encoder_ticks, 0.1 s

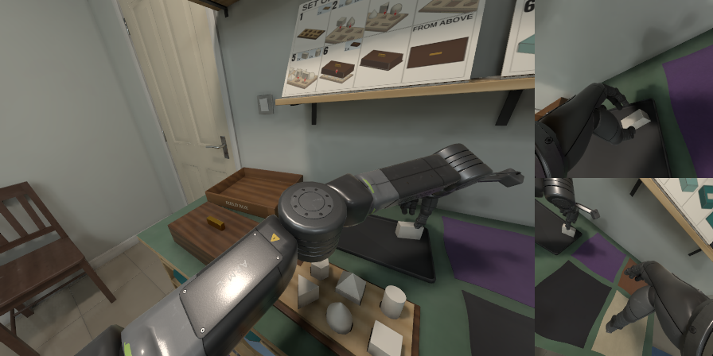R joints 140 65 -82 105 -86 101 -139, 441 -320 284, 0 0 -100, 100 0 0, 96, tips 15 -12 123, 21 106 124, 4 106 125, -13 107 122, -28 104 102. L joints 111 -12 -99 31 72 -76 64, 713 -35 75, 1 0 -100, -95 -32 -1, 42, tips 15 -18 124, 24 -75 125, 6 -76 125, -10 -40 66, -21 -39 59. Torso joints 177. Base. Head 34 17. Camera 162 50 430, 72 54 -43, 56 -82 -10
3644,2784,1118,3241,1073,3192,462,96,15,-12,123,21,106,124,4,106,125,-13,107,122,-28,104,102,3312,1916,925,2405,2864,1182,2781,42,15,-18,124,24,-75,125,6,-76,125,-10,-40,66,-21,-39,59,177,0,0,2048,2440,2244

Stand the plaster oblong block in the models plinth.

3645,2785,1118,3241,1073,3193,462,96,15,-12,123,21,106,124,4,106,125,-13,107,122,-28,104,102,3287,1924,937,2423,2831,1187,2801,39,15,-19,124,24,-74,125,6,-76,126,-10,-40,66,-22,-39,59,177,0,0,2048,2441,2244
